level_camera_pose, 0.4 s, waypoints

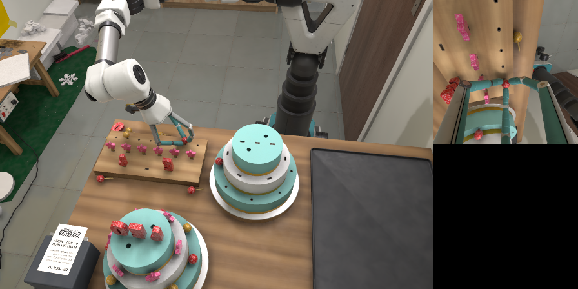R -134 766 610, 34 93 11, 65 -32 69, 16, tips 0 -14 198, 12 7 199, -13 7 199. Base. Camera 1638, -3 79 61, 100 4 0
R467692402534593511565468569016t500500500i500500500m500500500 B500500500

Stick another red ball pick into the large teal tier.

R467685403534593511565468569000t500507497i489494496m511494496
